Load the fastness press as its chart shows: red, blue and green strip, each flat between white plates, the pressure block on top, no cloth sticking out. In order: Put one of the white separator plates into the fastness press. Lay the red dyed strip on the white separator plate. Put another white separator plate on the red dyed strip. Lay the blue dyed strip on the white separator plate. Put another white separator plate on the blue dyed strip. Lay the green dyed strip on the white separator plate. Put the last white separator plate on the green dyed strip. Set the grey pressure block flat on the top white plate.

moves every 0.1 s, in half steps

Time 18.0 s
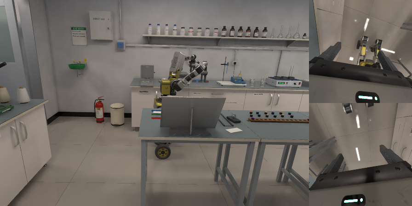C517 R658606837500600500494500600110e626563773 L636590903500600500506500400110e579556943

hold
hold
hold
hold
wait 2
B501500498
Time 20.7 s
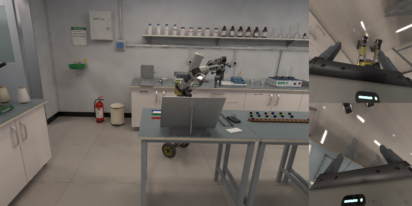C517 R675606753500600500564500577110e608563728 L705590816500600500436500423110e691556884

L499500498 B540497415
B540497415
B541497414
B541497414
B540497415
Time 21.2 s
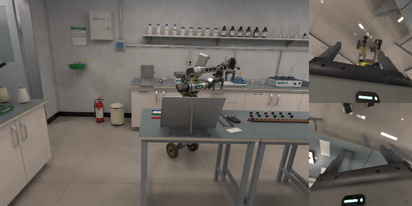C517 R661606714500600500587500549110e591563715 L711590763500600500413500450110e720556836

R498500501 B540497416
B539497416
B539497417
B538497419
B537497422
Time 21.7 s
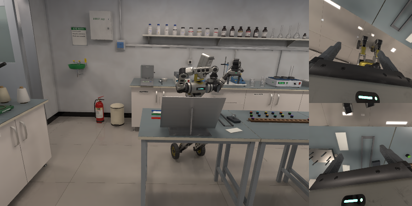C517 R637606686500600500598500520110e572563708 L700590717500600500402500480110e731556783

B536497425
B534498427
B533498430
B531498433
B530498437
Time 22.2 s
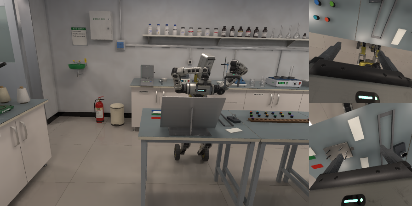C517 R611606669500600500600500493110e554563708 L680590682500600500400500507110e728556736

R500500500 B528499441
B526499446
L503500501 B524499450
B521499455
B519499459
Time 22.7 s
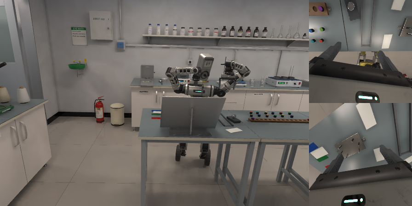C517 R592606661500600500597500476110e541563710 L662590662500600500403500524110e717556704

B517499464
R502500499 B514500470
B512500475
B509500480
B507500486
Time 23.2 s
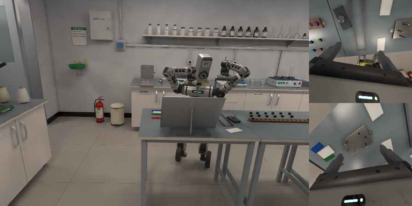C517 R579606658500600500593500464110e534563713 L649590651500600500406500535110e709556687

B504500492
L503500501
hold
hold
hold
hold
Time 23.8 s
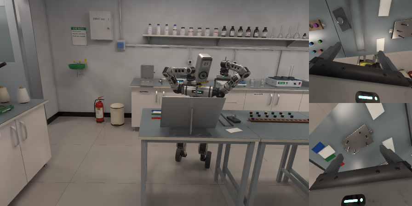C517 R578606658500600500593500464110e533563713 L648590650500600500407500536110e708556685

hold
L503504501
L506512503504498500500
L510520506507496501500
L515526510509496500500e514506506
L520528512510494502500e519506510
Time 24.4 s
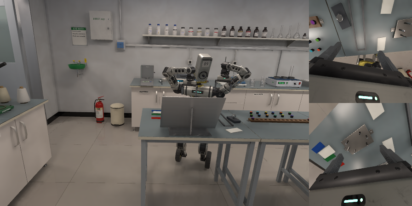C517 R579606658500600500593500464110e533563713 L650594652500600505406498534110e710558685

L526528511511490503500e527512513
L532524510509484504500e532518515
L539518509508480507500e538522521
L544512506507476510500e542526525
L547508505506474512500e545530526
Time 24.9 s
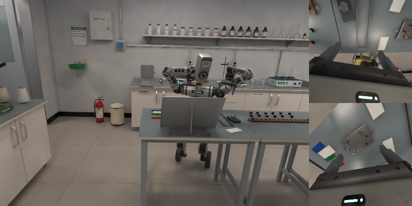C517 R578606658500600500593500464110e533563713 L658600654494599512403491521110e719563690

L547506505506474512500e545534526
L547508505509474513500e544540524
L546512505510474515500e545546522
L541516506511476517500e544552520
L536520508514478518500e540558515
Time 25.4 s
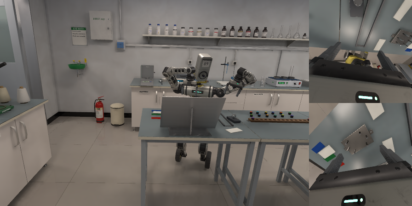C517 R579606658500600500593500464110e533563713 L672603656474595516403475493110e732575697

L530522509516480518500e537564510
L521526509516482518500e531566504
L512530510518486518500e527570495
L503532510520492517500e520570487
L492530511522496516500e511566478
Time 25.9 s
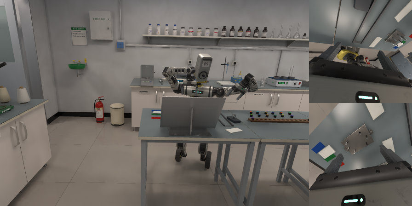C517 R579606658500600500593500464110e533563713 L676610658455585526412461473110e740594697

L483530511521500514500e505568470
L474528511520504512500e498566461
L468524512520508508500e490558451
L461520511518514504500e480554445
L455518508512518505500e473542440
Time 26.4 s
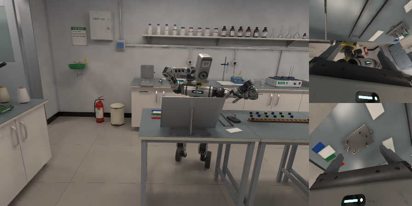C517 R578606658500600500593500464110e533563713 L669617661449574544414458470110e739611685

Re498494501 L452514503505524504500e468530440
L449510497498528505500e462518436
L446508488490532507500e458506436
L444508480483534511500e455496440
Re501502502 L442506472476538515500e453484445
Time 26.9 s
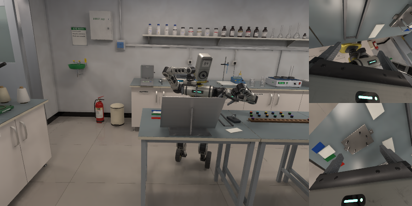C517 R578606658500600500593500464110e533563713 L655620659458573554412453497110e728615668

Re502500504 L442506467472540515500e451472449
L443506464469542514500e450462456
L447504462467542510500e450460461
L451504462465540507500e451456467
L455502462464538505500e453448475
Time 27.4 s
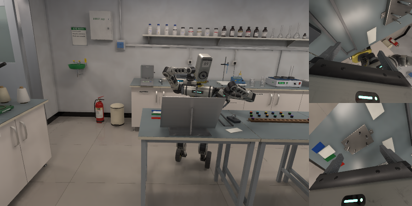C517 R579606658500600500593500464110e534562713 L640622649470584545425450544110e714605656

L462500461465538502500e458444484
L469498462468536499500e460444489
L474496464469532496500e463446494
L479492464469530493500e466446500
L484490465471528492500e468448503
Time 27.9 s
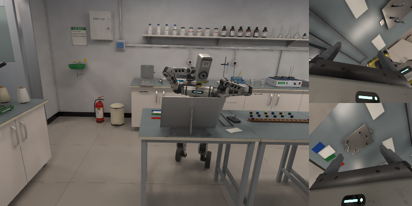C517 R579606658500600500593500464110e534563713 L632621639484595525445470578110e703590653

L490488467476524492500e474454507
L495488469477520491500e477460508
L498488470479518491500e481462510
L498488474482516491500e482466509
L500488478485512492500e487474509
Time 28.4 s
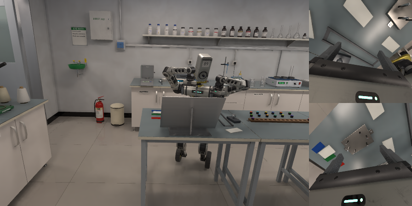C517 R579606658500600500593500464110e534562713 L630618631496600507461492592110e697579655

L502488483487510493500e490480507
L502490487491508496500e493484508
L501494493495504498500
hold
L499500498
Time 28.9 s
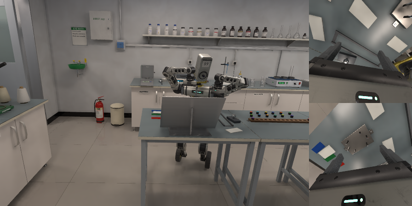C517 R578606658500600500593500464110e534563713 L630616628500600500466500594110e695575657

hold
L500500500
hold
R486508503500508500494 L506508486499500498493
R457524509500524500500 L517520459
R432538513500538500492 L526534437500500500489
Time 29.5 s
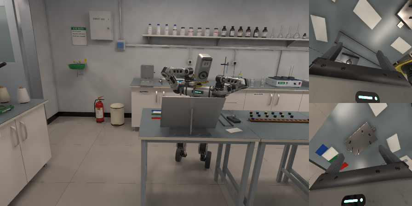C517 R572609659500600500588500453096e530563715 L633618622500600500466500594094e695577656

R419546518500546500500 L533540424500500500500
R413550519500550500493 L535544416500500500491e494522485
R411552519500552500500 L534544414
R411550519500552500492 L535544416499500498491
R411550519500550500500 L537544415
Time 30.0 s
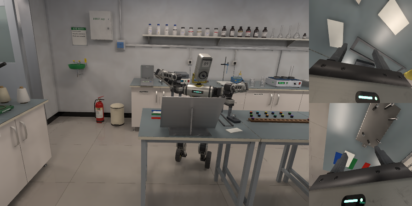C517 R549623664500600500557500418081e515569726 L643630600501600501466500594076e693584651

R409550520500550500494e461524545 L534544414
R411550519500550500500e466522543 L534544414498500501500
R411548519500552500500e468526539 L533540420
R411552519500552500500e464540535 L528536429
R417548518501546502500e467546531 L518526452
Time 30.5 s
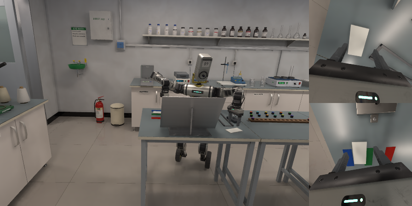C517 R524637669500600500512499401075e504578738 L652641579500600501466499594076e681593645

R427542516501540502500e473542526 L507510478
R449528511500530500500e482530518
R476512506500514500500e492514506 L499498498
hold
hold
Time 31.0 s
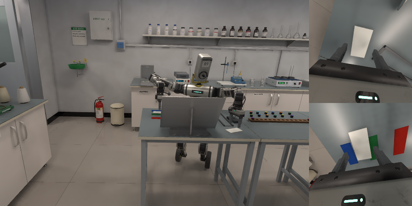C517 R515642671500600500494500400075e500584742 L652642577500600500466500594076e678595645

hold
R498514496
R499530494
R497540495
R499538498500498500500
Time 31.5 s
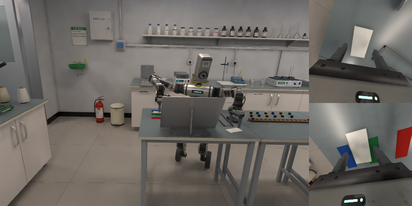C517 R515648670500600500495500400075e500586740 L652642577500600500466500594076e678595645

R500532500
R500524500
R500512500
hold
hold
R500500500500500500495
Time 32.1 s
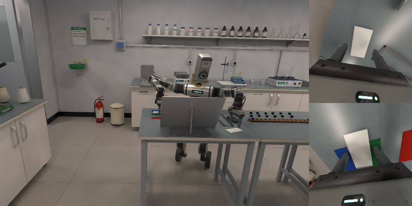C517 R515652670500600500495500400075e499588740 L652642577500600500466500594076e678595645

hold
hold
hold
R500500500500500500480
hold
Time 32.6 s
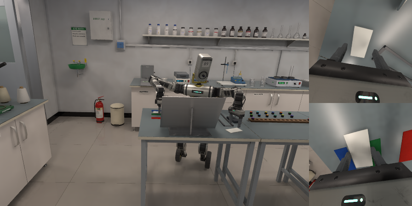C517 R515652670500600500495500400059e499588740 L652642577500600500466500594076e678595645

hold
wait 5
R502482499
R504452498
R515428494
R536420490
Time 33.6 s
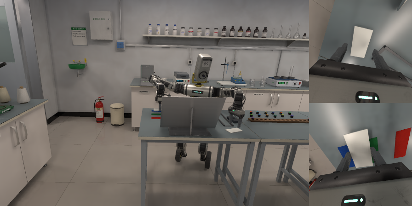C517 R516643670500600500495500400059e500585740 L652642578500600500466500594076e678595645

R558430486
R579452479
R591476475500498500500
R597492474e535472450
R600500475499498498500e538474448
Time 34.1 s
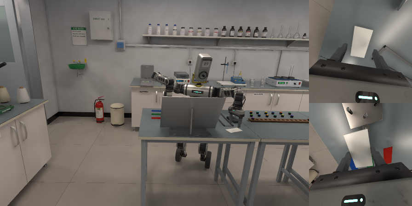C517 R538632664500600500496500400059e508577730 L652642577500600500466500594076e678594645

R599500473499498498500e542478446
R597500474e546482446
R597498474500498500500e551482446
R591498475e552486448
R579500479500498500500e548490457
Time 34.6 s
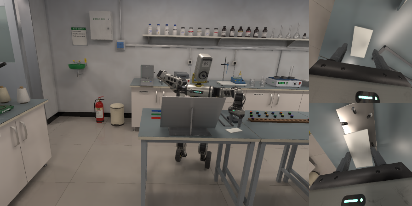C517 R564632657499600500498500400059e521572715 L652642577500600500466500594076e678594645

R556500486499498498500
R526500493
hold
hold
hold
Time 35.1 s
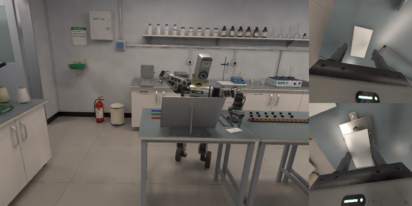C517 R571632656500600500498500400059e526571711 L652642577500600500466500594076e678595645

R498510501
R498522501
R498534501
R498540501
R500546500
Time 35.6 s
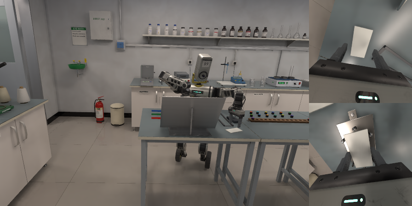C517 R571639656500600500499500400059e524574710 L652642577500600500466500594076e678595645

R500544500
R500536500
R500526500
R500514500
R500506500500500500516
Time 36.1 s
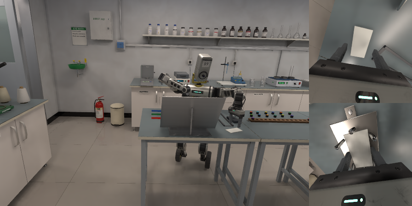C517 R571647656500600500499500400059e524577708 L652642577500600500466500594076e678595645

R500504500
hold
hold
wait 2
R499494498
R497468499e506482508
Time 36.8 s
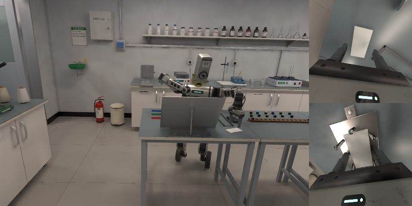C517 R571647656500600500499500400075e524577708 L652642577500600500466500594076e678595645

R495440498
R476426492
R452428487500508500495
R430450478500534500500
R415478475500558500492
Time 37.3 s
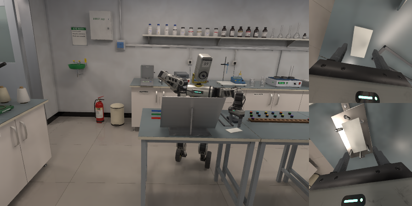C517 R561631653500600500488500401070e522572713 L652642578500600500466500594076e678595645

R406500472500570500500e486502512
R404510471501572502491e489506506
R406514470501572502500e490510503
R405516473500572500492
R406514472500572500500
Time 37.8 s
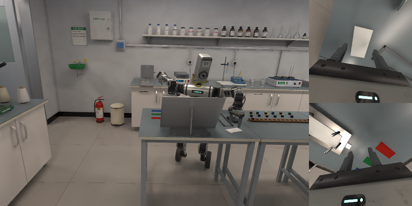C517 R536633645500600500428500430045e519575715 L652642577500600500466500594076e678594645

R406514470500572500493
R406518470499570503500
R409522473499570503500e494542476
R428532479499562503500e492546477
R447538485500550500500e497536481
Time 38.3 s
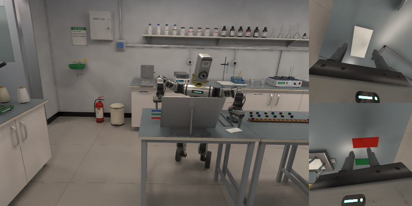C517 R512639638500600500401500489038e518584709 L652642577500600500466500594076e678595645

R473524492498528501500
R492508497
hold
R502500499500500500500
hold
R500500500
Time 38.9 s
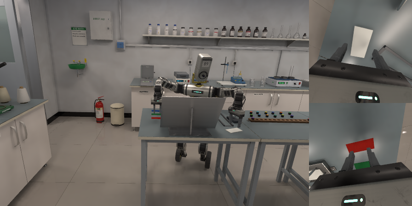C517 R508642636500600500400500502038e517587708 L652642577500600500466500594076e678595645

R500502500
R500516500
R502530499
R500540500
R500542500
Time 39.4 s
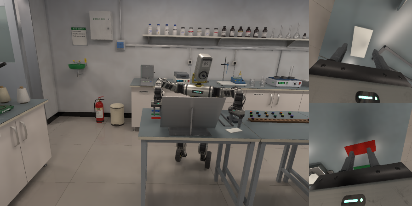C517 R508649636500600500400500501038e516589708 L652642577500600500466500594076e678595645

R500536500
R500524500500500500495
R500514500
R500508500500500500489
hold
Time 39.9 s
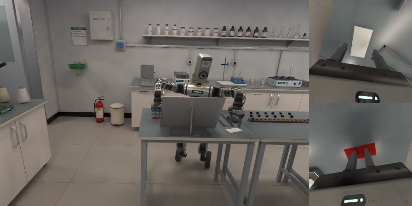C517 R508653636500600500400500502022e516591708 L652642578500600500466500594076e678594645

R500506500500500500490
hold
R500508500503500501494
R500506500503498501494
hold
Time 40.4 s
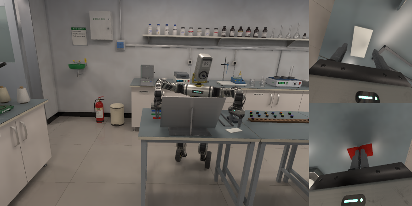C517 R508653636500600500400500501004e516591707 L652642578500600500466500594076e678595645

R500506500500500500500
hold
R500504500
R500496500
R500466500
R503432501500500500495
R521412505
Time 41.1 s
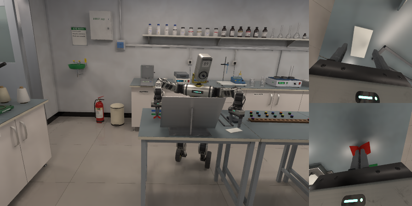C517 R509646636500600500400500501003e517588708 L652642577500600500466500594076e678595645

R540412513
R567432519e509450522
R588456526e508452525
R597468530
R599468530
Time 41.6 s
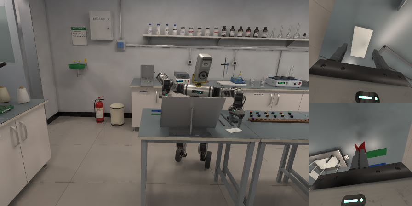C517 R527629642499600500400499501003e519576714 L652642577500600500466500594076e678595645

R599468530
R601468529
R599468530
R599468530e531466504
R599470530e536466504
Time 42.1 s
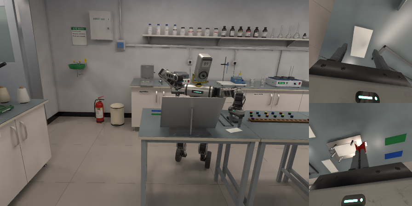C517 R554620650499600500400499501003e525567716 L652642578500600500466500594076e678595645

R596478529e536472499
R572522521e520490492
R545566513e504508487
R521584505e493518483
R505576502e490520485
